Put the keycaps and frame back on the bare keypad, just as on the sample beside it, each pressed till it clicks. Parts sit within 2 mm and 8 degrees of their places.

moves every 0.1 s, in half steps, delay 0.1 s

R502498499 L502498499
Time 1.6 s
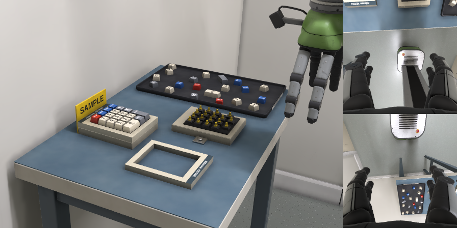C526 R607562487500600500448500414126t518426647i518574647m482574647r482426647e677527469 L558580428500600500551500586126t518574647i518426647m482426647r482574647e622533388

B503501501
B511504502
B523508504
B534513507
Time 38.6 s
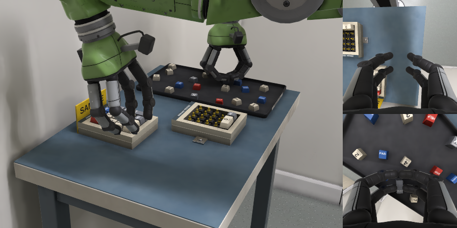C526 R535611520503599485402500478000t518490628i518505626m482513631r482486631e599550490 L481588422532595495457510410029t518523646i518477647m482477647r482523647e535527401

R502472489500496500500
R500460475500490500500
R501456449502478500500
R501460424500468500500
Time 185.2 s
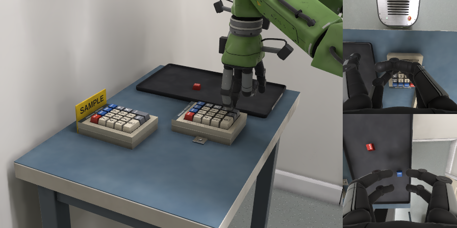C526 R541598522487599506546500589024t518480631i518520631m482520630r482480631e615550480 L533598462502600499454500411044t518471603i518410638m482493648r482507648e571552397

L505512511
L505530497
L505542493t500500501
L504540491
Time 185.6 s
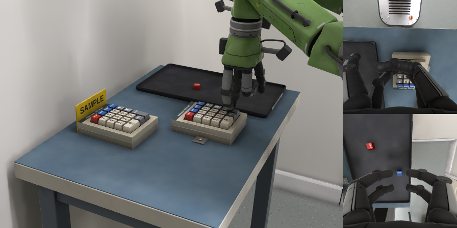C526 R542598521487599507546500589024t518480631i518520631m482520630r482480631e616550480 L534601463501600500454501411044t518471603i518410638m482494646r482507646e571552398

L504536491t500500502
L501510494
L497484497
L485478489
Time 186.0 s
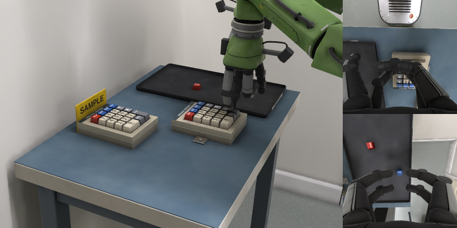C526 R541599522487599506546500589024t518480631i518520631m482520630r482480631e616550480 L533599463502600499454500411044t518471605i518410638m482493648r482507647e571552398

L472482478t500500498
L479500478t500500497
L493512489
L503530495
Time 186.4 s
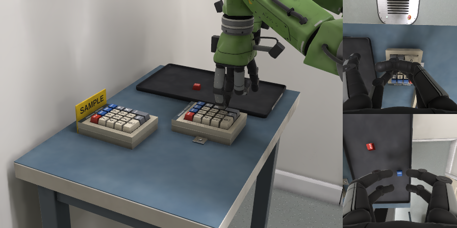C526 R542598521487599507546500589024t518480631i518520631m482520630r482480631e616550480 L530599460503600499454500411044t518471602i518410638m482493648r482507648e570552398

L505544495
L505540493
L503536493t500500501
L501510496
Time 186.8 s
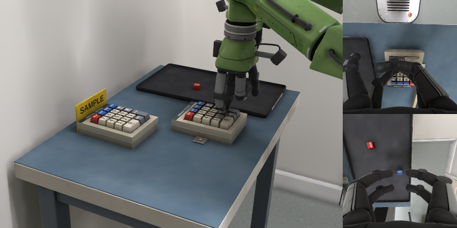C526 R542598521486599507546500589024t518480631i518520631m482520630r482480631e616550480 L530601460500600501454501411044t518471602i518410638m482494646r482508646e571553396

L497484497t500500502
L491478486t500500502
L486482473t500500502
L491500471
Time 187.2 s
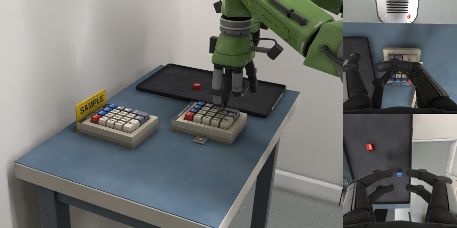C526 R541599522487599506546500589024t518480631i518520631m482520630r482480631e615550480 L527598456503600499454500411044t518471605i518410638m482493648r482507648e570552396

L501512485
L503530495t500500498
L503544495t500500497
L505540493
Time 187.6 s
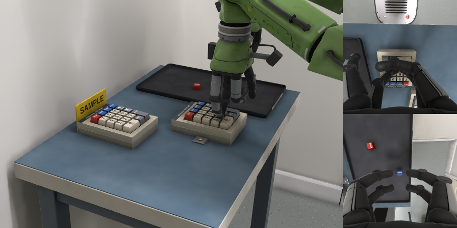C526 R542598521487599507546500589024t518480631i518520631m482520630r482480631e615550480 L528601455501600500454501411044t518471603i518410638m482494646r482507646e571553395

L503536493
L499510496
L497484497t500500501
L491478486
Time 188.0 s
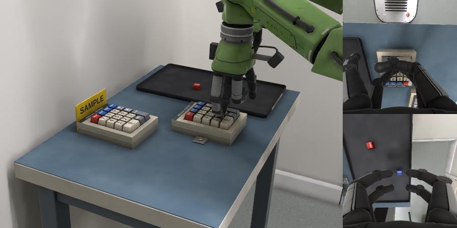C526 R541599522487599506546500589024t518480631i518520631m482520630r482480631e616550480 L527599455502600499454500411044t518470602i518410638m482493648r482507647e571553395

L486482473
L492500473t500500501
L501512485t500500502
L503530493
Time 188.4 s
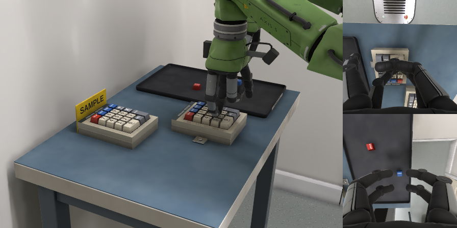C526 R542598521487599507546500589024t518480631i518520631m482520630r482480631e616550480 L525599451503600499454500411044t518470604i518410638m482493648r482507648e572552394

L505544495
L505540495
L503536493t500500498
L501510496
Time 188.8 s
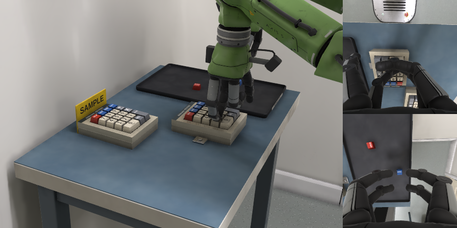C526 R542598521486599507546500589024t518480631i518520631m482520630r482480631e616550480 L526601451499600501454500411044t518471605i518410638m482494646r482507646e573553393

L496484499t500501498
L483478508
L473482514
L480498511
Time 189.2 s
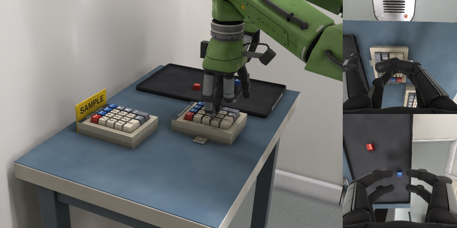C526 R541599522487599506546500589024t518480631i518520631m482520630r482480631e615550480 L522598453503600499454500411045t518471602i518410638m482493648r482507648e570552396

L495510503t500499500
L503530497t500499501
L505544493
L505540493t500500502
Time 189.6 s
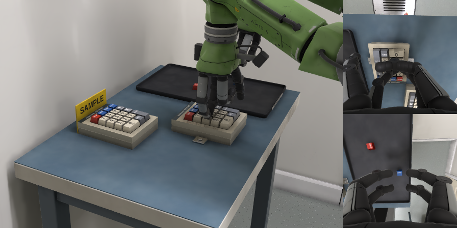C526 R542598521487599507546500589024t518480631i518520631m482520630r482480631e616550480 L521601453501600500454500411044t518470603i518410638m482494647r482507646e569552396

hold
hold
hold
L501506496t500500498
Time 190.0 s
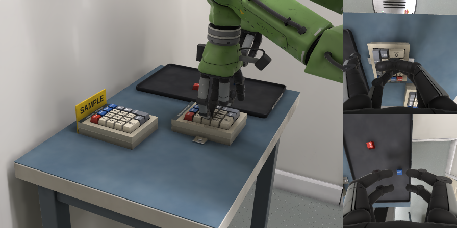C526 R542598521487599507546500589024t518480631i518520631m482520630r482480631e616550480 L521601453500600501454500411044t518471605i518410638m482494646r482507646e570553396

L498482500
L504478516
L513484530t500500499
L517500521
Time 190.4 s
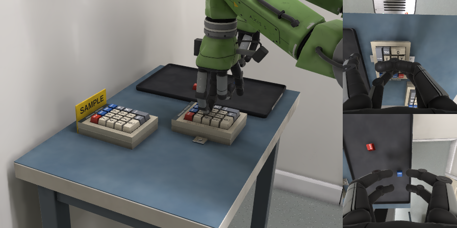C526 R541599522487599506546500589024t518480631i518520631m482520630r482480631e615550480 L522598456502600499454500411044t518471603i518410638m482493648r482507648e568552398

L510512508
L505532497t500500501
L505544493
L504540491t500500502
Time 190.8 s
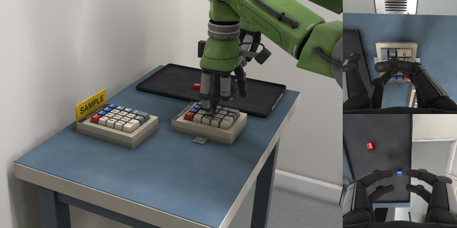C526 R542598521487599507546500589024t518480631i518520631m482520630r482480631e615550480 L523601458501600500454500411044t518471603i518410638m482494646r482507646e568553398

L502534491
L501508494
L500482500t500500501
L506478515t500500498
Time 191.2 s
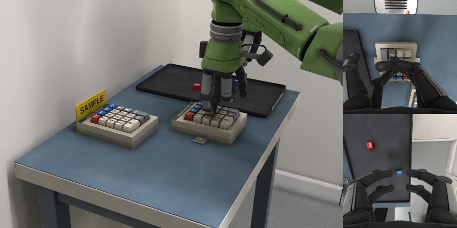C526 R541599522487599506546500589024t518480631i518520631m482520630r482480631e616550480 L523600458502600499454500411044t518471605i518410638m482493647r482507647e568553398

L515484529
L517500521
L510512506
L505532497
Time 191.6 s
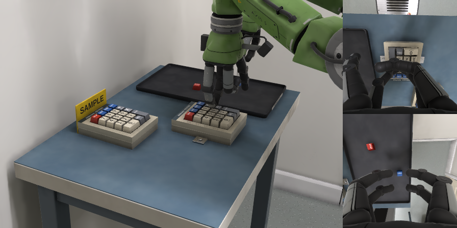C526 R542598521487599506546500589024t518480631i518520631m482520630r482480631e616550480 L525599462502600498454500411044t518471602i518410638m482493648r482507648e567552401

L505544493
L505540493t500500501
L503534493
L501508496
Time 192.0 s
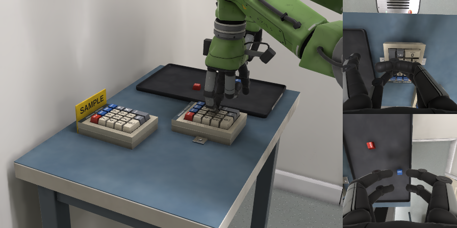C526 R542598521486599507546500589024t518480631i518520631m482520630r482480631e616550480 L525601462500600501454500411044t518471603i518410638m482494646r482507646e568553400

L500482500t500500502
L506478517
L515484529
L517500521t500500498
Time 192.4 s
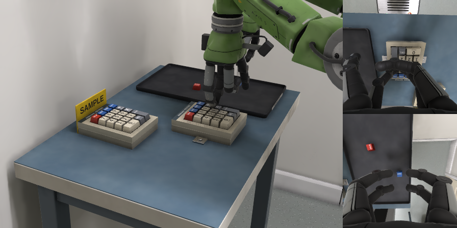C526 R541599522487599506546500589024t518480631i518520631m482520630r482480631e615550480 L526598465502600499454500411044t518471605i518410638m482493648r482507648e567552403

L510512506t500500497
L505532497
L503544493
L504540491
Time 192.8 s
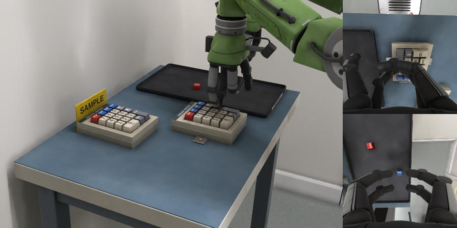C526 R542598521487599507546500589024t518480631i518520631m482520630r482480631e615550480 L527601466501600500454500411044t518471602i518410638m482494646r482507646e567553403

L502534491
L501508494t500500501
L496482499
L481478508t500500502
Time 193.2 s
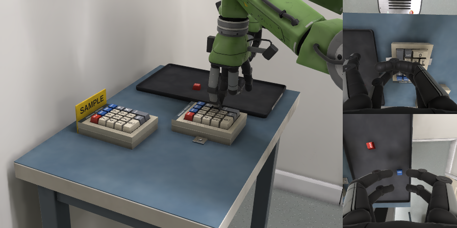C526 R541599522487599506546500589024t518480631i518520631m482520630r482480631e616550480 L527600466502600499454500411044t518471603i518410638m482493647r482507647e567553403

L471484515t500500502
L481500508
L496512501
L503530495t500500498
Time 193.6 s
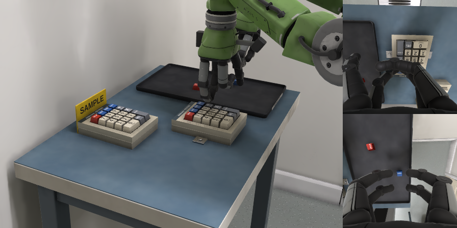C526 R542598521487599506546500589024t518480631i518520631m482520630r482480631e616550480 L523599468503600498454500411044t518471605i518410638m482493648r482507648e564551406

L505544493
L504540491
L504534491
L501508496
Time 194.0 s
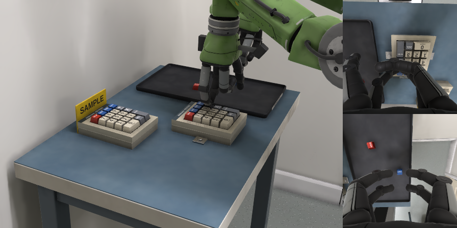C526 R542598521486599507546500589024t518480631i518520631m482520630r482480631e616550480 L523601468500600501454501411044t518471603i518410638m482494646r482507646e565552405

L497482497
L490478484
L485484471t500500501
L494500473
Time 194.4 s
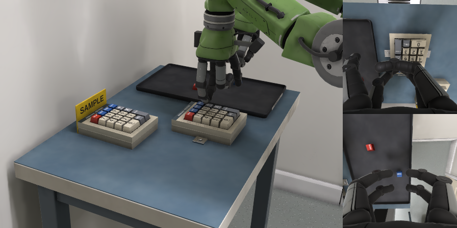C526 R541598522487599506546500589024t518480631i518520631m482520630r482480631e615550480 L521598465503600499454500411044t518471603i518410638m482493648r482507648e564551405

L501512485t500500502
L503532493
L503544495
L505540495t500500498
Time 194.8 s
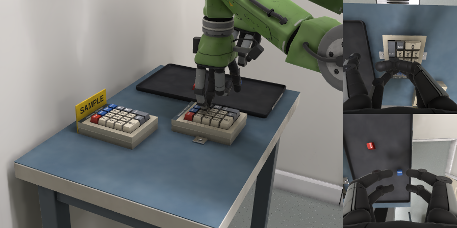C526 R542598521487599507546500589024t518480631i518520631m482520630r482480631e615550480 L521601464501600500454500411044t518471605i518410638m482494646r482507646e565552404

L503534495
L502508498
L497482497
L490478484
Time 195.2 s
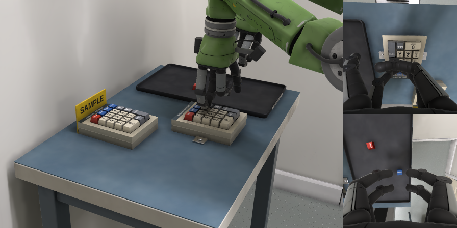C526 R541599522487599506546500589024t518480631i518520631m482520630r482480631e616550480 L521600464502600499454500411044t518471603i518410638m482494647r482507647e565552404

L486484473
L494500473
L501512485t500500501
L503532495
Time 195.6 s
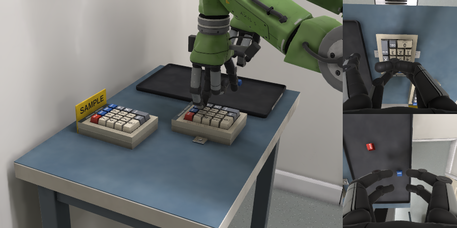C526 R542598521487599507546500589024t518480631i518520631m482520630r482480631e616550479 L519599460503600499454500411044t518471603i518410638m482493648r482507648e565552402

L503544495t500500502
L505540495
hold
Lt500500498
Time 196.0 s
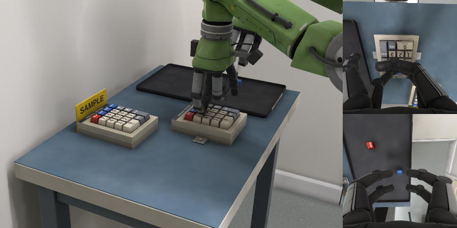C526 R542598521486599507546500589024t518480631i518520631m482520630r482480631e615550480 L519601460499600501454500411044t518471605i518410638m482494646r482507646e566553401

hold
L503532493
L499506496
L497482497
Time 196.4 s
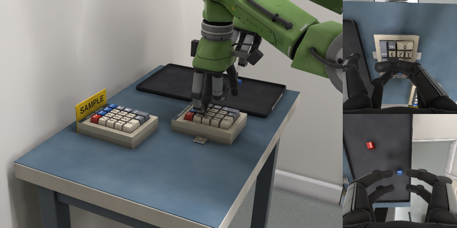C526 R542598521487599507546500589024t518480631i518520631m482520630r482480631e616550480 L519601460500600500454500411044t518471603i518410638m482494646r482507646e566553401

L490478484
L486484473
L492500473t500500501
L501512485t500500502
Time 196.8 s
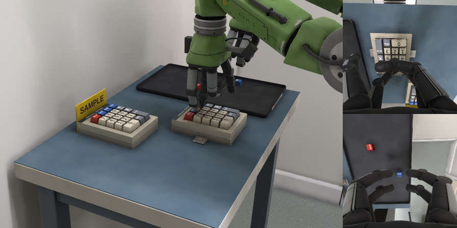C526 R541598522487599506546500589024t518480631i518520631m482520630r482480631e616550480 L516598456503600499454500411044t518471603i518410638m482493648r482507648e565552400

L505532493
L503546495t500500502
L505540495
L503534495t500500498
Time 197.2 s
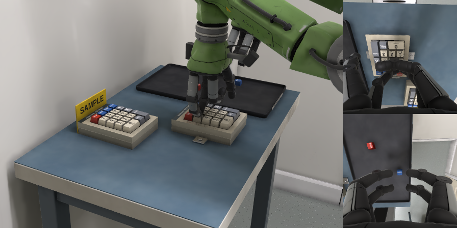C526 R542598521486599507546500589024t518480631i518520631m482520630r482480631e615550480 L517601455500600500454500411044t518471605i518410638m482494646r482507646e566553399

L500508498
L496482501
L481478508
L471484515
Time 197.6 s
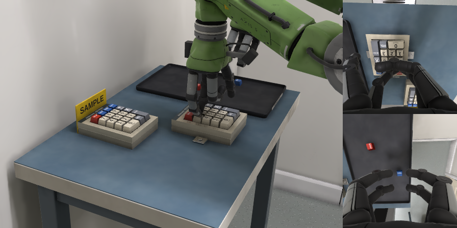C526 R541599522487599506546500589024t518480631i518520631m482520630r482480631e615550480 L515598456502600499454500411044t518471603i518410638m482493648r482507648e565552401

L481500508
L496512501t500500501
L503530495
L505544495t500500502
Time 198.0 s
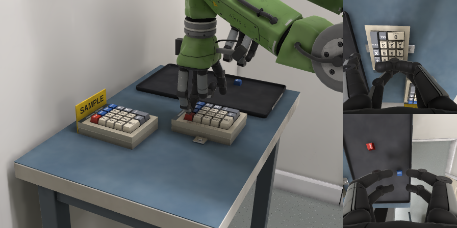C526 R542598521487599507546500589024t518480631i518520631m482520630r482480631e616550479 L512600458502600499454500411044t518470603i518410638m482494647r482507647e562552403

L506540492
L505534493
L501508496
L500482502t500500498
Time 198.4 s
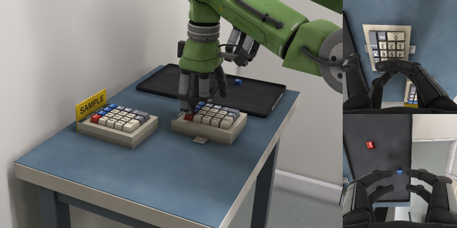C526 R542598521487599506546500589024t518480631i518520631m482520630r482480631e616550480 L512600458501600499454500411044t518471605i518410638m482494647r482507647e563553402

L508478517
L514484527
L517500521
L510512506
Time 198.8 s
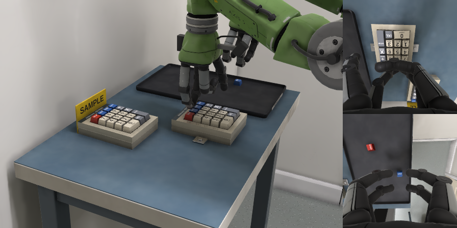C526 R541598521487599506546500589024t518480631i518520631m482520630r482480631e616550479 L514598462502600498454500411044t518471603i518410638m482493648r482507648e562551405

L505532497
L505544493
L505540493t500500501
L503534493
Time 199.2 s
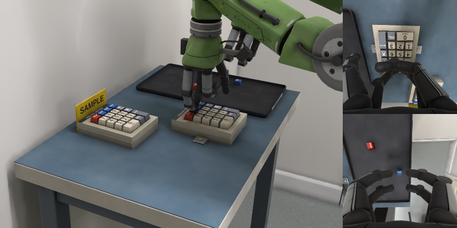C526 R542598521486599507546500589024t518480631i518520631m482520630r482480631e615550480 L515601462500600501454500411044t518470603i518410638m482494646r482507646e563552404

L501508496t500500502
L500482502
L506478517
L515482529
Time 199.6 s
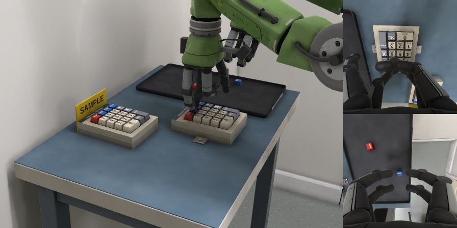C526 R541599522487599506546500589024t518480631i518520631m482520630r482480631e615550480 L515598464502600499454500411044t518471605i518410638m482493648r482507648e562552406

L517500519t500500498
L512512506t500500497
L505532495
L503544493
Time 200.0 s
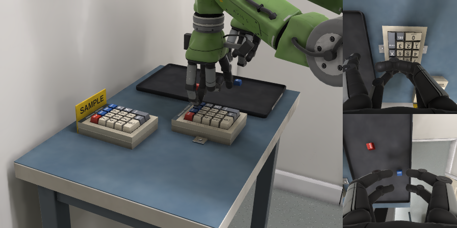C526 R542598521487599506546500589024t518480631i518520631m482520630r482480631e616550479 L517600466502600499454500411044t518471602i518410638m482494647r482507647e562552407

L503540493
L503534493
L499508496t500500501
L498482500
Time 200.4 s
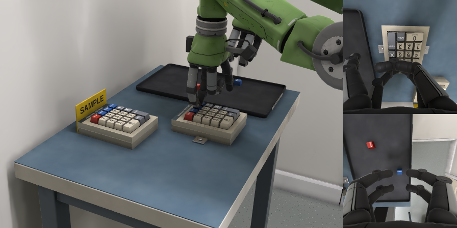C526 R542598521487599507546500589024t518480631i518520631m482520630r482480631e616550480 L517601466500600500454500411044t518470602i518410638m482494647r482507647e562552406

L506478515t500500502
L514484527t500500502
L517500521t500500502
L510510508
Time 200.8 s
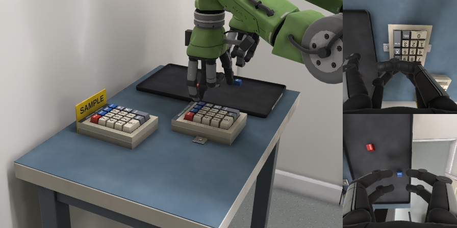C526 R541598522487599506546500589024t518480631i518520631m482520630r482480631e616550480 L518598470502600499454500411044t518470605i518410638m482493648r482507648e561551409

L505532497
L505544493t500500498
L504540491t500501497
hold
